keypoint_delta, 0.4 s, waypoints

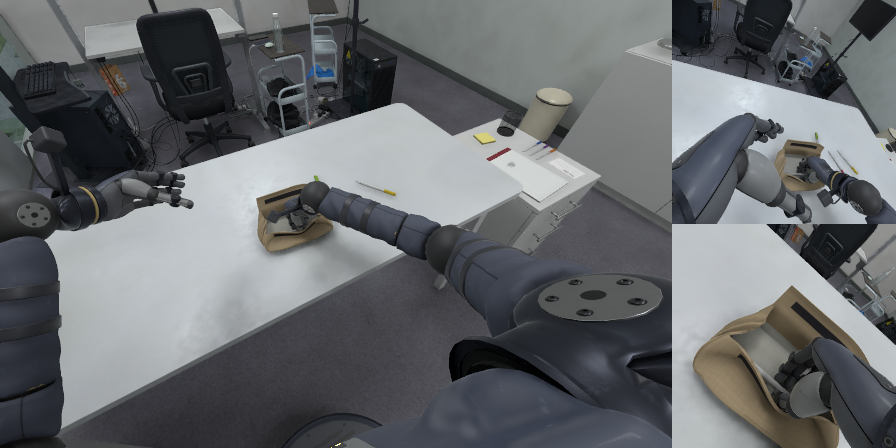R -115 662 543, -1 100 -5, -53 4 85, 9, tips 15 35 125, 21 59 126, 4 58 125, -13 58 122, -27 62 109. L -295 382 405, 80 48 36, 51 -24 -83, 96, tips 15 12 123, 21 -106 124, 4 -106 125, -13 -107 122, -28 -104 102. Camera 678, 0 76 64, 100 0 0

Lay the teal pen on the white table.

R499503501499500503504500496t500500499i500499499m500493500r500490500l500494500 L500500501
